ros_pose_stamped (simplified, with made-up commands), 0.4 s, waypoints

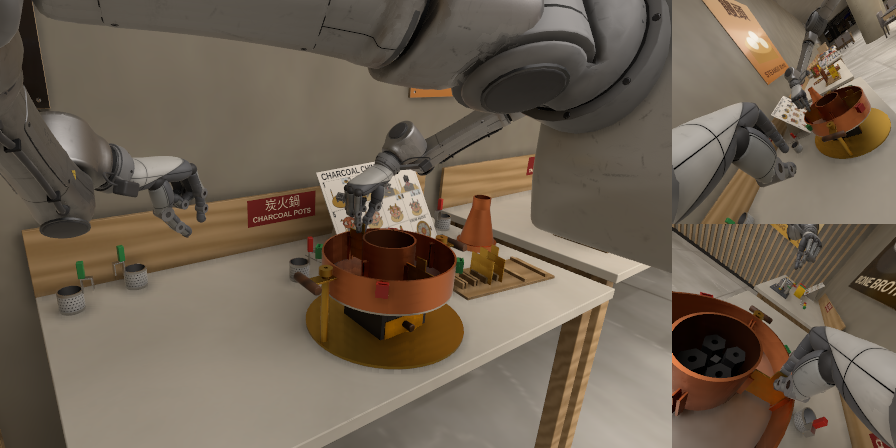R 648 -66 200, -1 13 -99, 3 99 13, 0, tips 18 45 134, 18 57 136, 7 49 67, -12 47 60. L 547 360 319, 18 -38 -91, -38 82 -42, 8, tips 16 -33 134, 17 -67 136, 7 -47 80, -11 -43 71. Base. Camera -161 586 577, 76 -55 -34, -57 -82 3
right_pose: {position: {x: 0.6484, y: -0.0656, z: 0.1996}, orientation: {x: -0.015, y: -0.998, z: -0.066, w: 0.008}}
right_gripper: {position: 0.0000}
right_thumb: {thumb_x: 0.0176, thumb_y: 0.0445, thumb_z: 0.1338}
right_index: {index_x: 0.0180, index_y: 0.0566, index_z: 0.1356}
right_middle: {middle_x: 0.0072, middle_y: 0.0488, middle_z: 0.0675}
right_ring: {ring_x: -0.0115, ring_y: 0.0470, ring_z: 0.0602}
left_pose: {position: {x: 0.5474, y: 0.3599, z: 0.3187}, orientation: {x: -0.212, y: 0.953, z: -0.212, w: 0.047}}
left_gripper: {position: 0.0079}
left_thumb: {thumb_x: 0.0157, thumb_y: -0.0330, thumb_z: 0.1342}
left_index: {index_x: 0.0166, index_y: -0.0674, index_z: 0.1357}
left_middle: {middle_x: 0.0071, middle_y: -0.0469, middle_z: 0.0798}
left_ring: {ring_x: -0.0107, ring_y: -0.0434, ring_z: 0.0709}
base: {forward: 0.0000, left: 0.0000, turn_left: 0.000}

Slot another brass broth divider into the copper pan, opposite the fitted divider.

right_pose: {position: {x: 0.6479, y: -0.0657, z: 0.1885}, orientation: {x: -0.016, y: -0.998, z: -0.065, w: 0.007}}
right_thumb: {thumb_x: 0.0216, thumb_y: 0.0805, thumb_z: 0.1138}
right_index: {index_x: 0.0260, index_y: 0.0175, index_z: 0.1116}
right_middle: {middle_x: 0.0072, middle_y: 0.0480, middle_z: 0.0680}
right_ring: {ring_x: -0.0115, ring_y: 0.0471, ring_z: 0.0602}
left_pose: {position: {x: 0.5470, y: 0.3597, z: 0.3189}, orientation: {x: -0.212, y: 0.953, z: -0.212, w: 0.047}}
left_gripper: {position: 0.0077}
left_thumb: {thumb_x: 0.0157, thumb_y: -0.0333, thumb_z: 0.1338}
left_index: {index_x: 0.0165, index_y: -0.0672, index_z: 0.1357}
left_middle: {middle_x: 0.0070, middle_y: -0.0469, middle_z: 0.0799}
left_ring: {ring_x: -0.0107, ring_y: -0.0436, ring_z: 0.0705}
base: {forward: 0.0000, left: 0.0001, turn_left: 0.000}
